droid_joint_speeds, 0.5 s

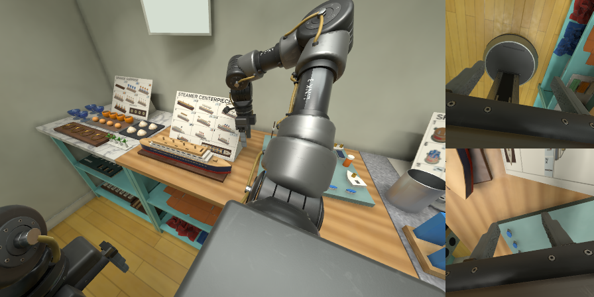R joints 5 131 -26 111 -69 33 97, 251 -625 138, -18 -1 -98, 10 -100 -1, 69. L joints 124 -3 -91 123 -67 26 -138, 316 -20 127, 0 0 -100, 0 -100 0, 110. Torso joints 596. Base. Head -63 35. Camera 90 -78 489, 37 -73 -58, -89 -45 0

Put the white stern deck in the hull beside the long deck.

[0.23, 0.01, -0.69, -0.31, -0.01, -0.09, -0.70, 0.37, 0.00, 0.00, 0.00, 0.00, 0.00, 0.00, 0.00, 0.00, 0.000, 0.000, 0.000, 0.000, 0.00, 0.00]
